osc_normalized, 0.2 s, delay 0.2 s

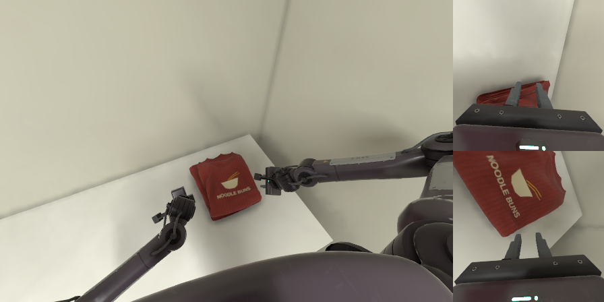R 462 -286 961, 49 8 -87, 85 -28 45, 30. L 470 79 970, 57 9 -82, 81 14 57, 30. Base. Head -15 50. Camera 129 -22 1649, 62 -17 -77, -26 -97 0

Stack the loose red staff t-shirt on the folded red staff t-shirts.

[0.000, 0.000, 0.000, 0.000, 0.000, 0.000, 0.46, 0.056, -0.027, -0.003, -0.079, -0.004, 0.118, 0.51, 0.000, 0.000, 0.000, 0.000, 0.000]
